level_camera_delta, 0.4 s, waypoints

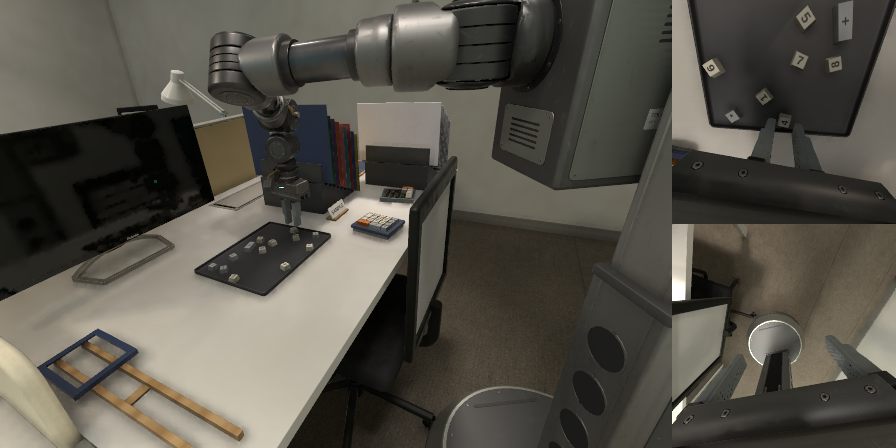R 589 150 834, 0 100 0, 100 0 7, 110. L -147 393 853, 0 100 0, -80 0 60, 24. Camera 1184, -3 43 90, 100 6 0

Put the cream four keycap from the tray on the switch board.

R500500500 L500524501
